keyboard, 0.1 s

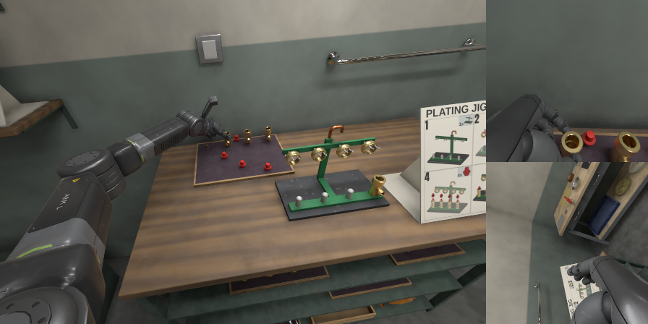R 411 -23 74, 16 -10 98, 90 43 -10, 96, tips 15 -12 123, 21 106 124, 4 106 125, -13 107 122, -28 104 102. L -98 426 737, 62 74 26, 39 0 -92, 14, tips 15 -25 124, 15 -65 126, 6 -45 64, -10 -42 56, -22 -41 51. Base. Head 33 32. Camera 1316, -4 61 79, 100 6 0

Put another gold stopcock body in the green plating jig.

L> d2 r11 s4 x14
